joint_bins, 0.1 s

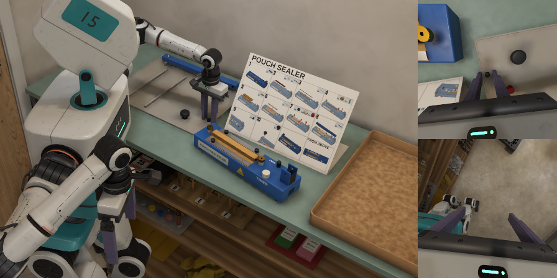R joints 161 78 -117 125 -53 116 -128, 260 -340 265, 0 0 -100, 0 -100 0, 128. L joints 74 96 -81 114 -91 83 82, 328 481 20, 0 0 -100, -90 44 0, 31. Torso joints 342. Base. Camera 581 -1134 1250, -12 77 -63, 98 18 3

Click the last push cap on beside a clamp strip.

128 128 128 128 128 128 128 255 128 128 128 128 128 128 128 13 128 128 128 128
